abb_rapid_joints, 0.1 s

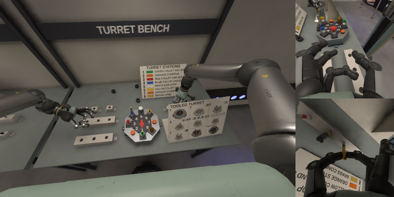R joints 94 33 -126 70 -59 16 -6, 610 -305 100, -3 3 -100, -72 69 4, 4, tips 0 -13 129, 23 92 138, 0 9 130, -23 90 139. L joints 89 64 -120 77 -59 68 90, 446 329 198, -22 -86 -46, -97 26 -1, 36, tips 0 28 145, 23 -51 147, 0 -26 146, -23 22 97. Torso joints 849. Base. Head -5 50. Camera 133 -5 751, 64 -6 -77, -9 -100 0
T_ROB_R: MoveAbsJ [93.6,33.1,-125.8,70.2,-58.5,16.2,-6.1], vmax, fine, tool0;
T_ROB_R: g_MoveTo 4.0;
T_ROB_R: Set_thumb [0.0,-12.6,128.6];
T_ROB_R: Set_index [23.0,91.6,138.0];
T_ROB_R: Set_middle [0.0,9.2,130.4];
T_ROB_R: Set_ring [-23.0,90.1,139.0];
T_ROB_L: MoveAbsJ [89.1,64.1,-120.5,77.1,-58.7,68.5,89.7], vmax, fine, tool0;
T_ROB_L: g_MoveTo 36.4;
T_ROB_L: Set_thumb [0.0,27.7,144.7];
T_ROB_L: Set_index [23.0,-51.1,146.7];
T_ROB_L: Set_middle [0.0,-26.5,146.4];
T_ROB_L: Set_ring [-23.0,21.7,97.4];
Set_torso [848.5];
Set_base [0.0,0.0,0.0];
Set_head [-4.9,50.0];

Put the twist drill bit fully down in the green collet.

T_ROB_R: MoveAbsJ [94.3,33.4,-125.7,70.8,-59.1,16.2,-6.0], vmax, fine, tool0;
T_ROB_R: g_MoveTo 0.0;
T_ROB_R: Set_thumb [0.0,5.3,115.3];
T_ROB_R: Set_index [23.0,85.8,141.9];
T_ROB_R: Set_middle [0.0,-19.7,106.9];
T_ROB_R: Set_ring [-23.0,84.4,142.6];
T_ROB_L: g_MoveTo 36.2;
T_ROB_L: Set_thumb [0.0,27.9,144.1];
T_ROB_L: Set_index [23.0,-51.1,146.6];
T_ROB_L: Set_middle [0.0,-26.4,146.4];
T_ROB_L: Set_ring [-23.0,21.7,97.3];
Set_head [-4.8,50.0];
